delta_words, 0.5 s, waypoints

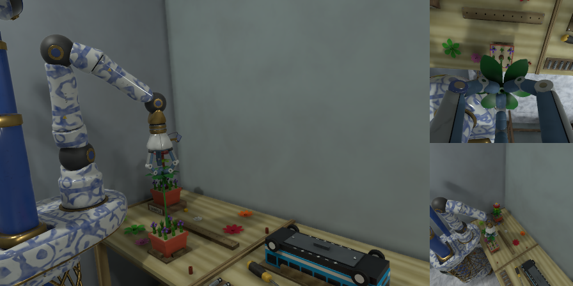R -207 296 1059, 0 100 0, 32 0 -95, 10, tips 0 -12 132, 12 6 132, -11 6 132. Base. Camera 599, -1 18 98, 100 6 0

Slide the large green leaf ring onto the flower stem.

R right 1 down 13 near 1 tipnear 2 ccw 2 close 10t500508495i486493490m514493489 B500500500
